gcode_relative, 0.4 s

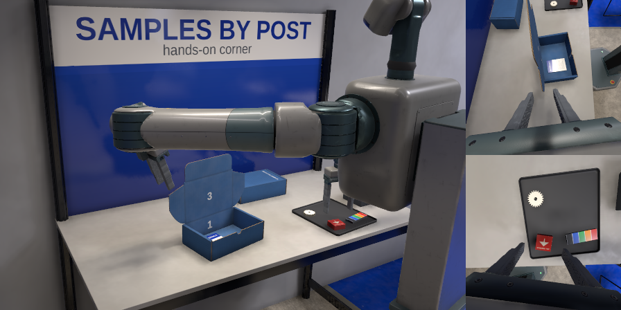R 412 -348 887, 0 0 -100, -37 -93 0, 96. L 689 256 1051, 2 -38 -93, -100 0 -2, 50. Base. Camera -474 1025 1589, 70 -65 -30, -67 -74 3

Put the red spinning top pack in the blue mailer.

T1 G91 G1 X1.9 Y-0.8 Z-42.9 A0.5 B0.3 C0.5 S90.0
